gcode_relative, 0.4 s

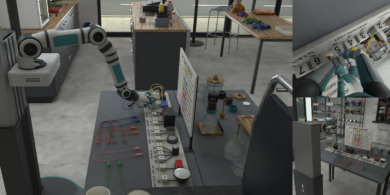R 736 251 47, 76 35 -55, 50 21 84, 38, tips 0 28 99, 12 3 142, 16 21 108, -16 21 108, -11 3 140. Base. Camera 561 -1636 1022, 6 90 -44, 100 -6 2

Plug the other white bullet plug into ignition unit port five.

G91 G1 X-0.1 Y1.2 Z8.6 A0.1 B-0.1 C-10.1 S38.4
